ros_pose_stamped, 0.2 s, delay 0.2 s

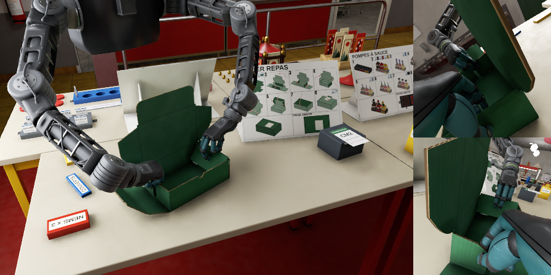R 522 -212 857, -38 18 -91, 6 98 17, 0, tips 11 45 123, 19 57 127, 5 56 126, -9 31 75. L 539 25 865, 0 -17 -99, -1 99 -17, 26, tips 15 -27 124, 24 -68 124, 6 -69 124, -10 -40 64. Base. Camera 1238 -548 1474, -67 53 -51, 63 77 -3
right_pose: {position: {x: 0.5216, y: -0.2121, z: 0.8571}, orientation: {x: -0.014, y: -0.977, z: -0.088, w: 0.196}}
right_gripper: {position: 0.0000}
right_thumb: {thumb_x: 0.0112, thumb_y: 0.0446, thumb_z: 0.1228}
right_index: {index_x: 0.0187, index_y: 0.0567, index_z: 0.1269}
right_middle: {middle_x: 0.0048, middle_y: 0.0559, middle_z: 0.1259}
right_ring: {ring_x: -0.0092, ring_y: 0.0308, ring_z: 0.0750}
left_pose: {position: {x: 0.5393, y: 0.0248, z: 0.8646}, orientation: {x: -0.004, y: 0.997, z: -0.083, w: 0.002}}
left_gripper: {position: 0.0263}
left_thumb: {thumb_x: 0.0155, thumb_y: -0.0268, thumb_z: 0.1236}
left_index: {index_x: 0.0237, index_y: -0.0676, index_z: 0.1245}
left_middle: {middle_x: 0.0062, middle_y: -0.0686, middle_z: 0.1244}
left_ring: {ring_x: -0.0102, ring_y: -0.0404, ring_z: 0.0637}
base: {forward: 0.0000, left: 0.0000, turn_left: 0.000}

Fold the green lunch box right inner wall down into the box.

right_pose: {position: {x: 0.5184, y: -0.2126, z: 0.8505}, orientation: {x: -0.016, y: -0.975, z: -0.084, w: 0.206}}
right_thumb: {thumb_x: 0.0107, thumb_y: 0.0720, thumb_z: 0.1079}
right_index: {index_x: 0.0193, index_y: 0.0409, index_z: 0.1211}
right_middle: {middle_x: 0.0050, middle_y: 0.0433, middle_z: 0.1197}
right_ring: {ring_x: -0.0089, ring_y: 0.0315, ring_z: 0.0765}
left_pose: {position: {x: 0.5379, y: 0.0316, z: 0.8576}, orientation: {x: -0.004, y: 0.999, z: -0.043, w: 0.003}}
left_gripper: {position: 0.0205}
left_thumb: {thumb_x: 0.0153, thumb_y: -0.0304, thumb_z: 0.1230}
left_index: {index_x: 0.0232, index_y: -0.0654, index_z: 0.1240}
left_middle: {middle_x: 0.0062, middle_y: -0.0672, middle_z: 0.1239}
left_ring: {ring_x: -0.0102, ring_y: -0.0404, ring_z: 0.0636}
base: {forward: 0.0001, left: 0.0001, turn_left: 0.000}
